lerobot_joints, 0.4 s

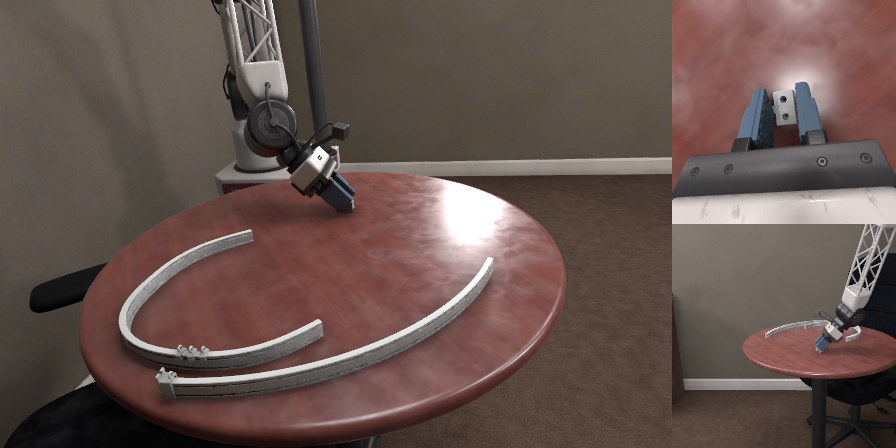R joints -25 18 17 121 -97 -39 -142, 594 396 806, -3 67 -75, 100 5 0, 24. Camera 1381 592 1134, -87 -24 -43, -22 97 -10
{"j1.pos": -25.0, "j2.pos": 18.0, "j3.pos": 16.8, "j4.pos": 120.8, "j5.pos": -97.3, "j6.pos": -38.5, "j7.pos": -142.0, "grip.pos": 26}

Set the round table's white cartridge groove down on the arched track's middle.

{"j1.pos": -25.0, "j2.pos": 17.5, "j3.pos": 16.4, "j4.pos": 121.0, "j5.pos": -97.4, "j6.pos": -38.2, "j7.pos": -140.8, "grip.pos": 14}
